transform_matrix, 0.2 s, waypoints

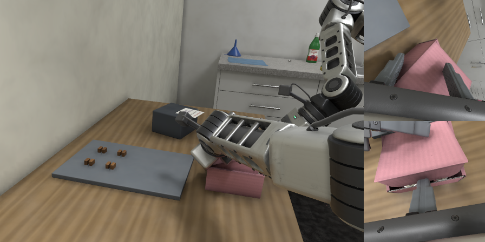R 415 22 77, 59 17 -79, 27 -96 0, 0. L 527 55 66, 22 -79 -57, -49 -60 64, 69. Base. Camera 348 676 374, 38 -86 -35, -90 -43 7
right matrix: 0.762 0.270 0.588 0.415 0.213 -0.963 0.167 0.022 0.611 -0.002 -0.791 0.077; gripper: 0.000
left matrix: 0.845 -0.487 0.221 0.527 -0.136 -0.596 -0.791 0.055 0.517 0.638 -0.570 0.066; gripper: 0.069
base: 0.000 0.000 0.000

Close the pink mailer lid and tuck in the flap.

right matrix: 0.762 0.271 0.588 0.412 0.213 -0.963 0.166 0.022 0.611 -0.001 -0.791 0.077
left matrix: 0.845 -0.487 0.219 0.526 -0.140 -0.598 -0.789 0.055 0.515 0.636 -0.574 0.061
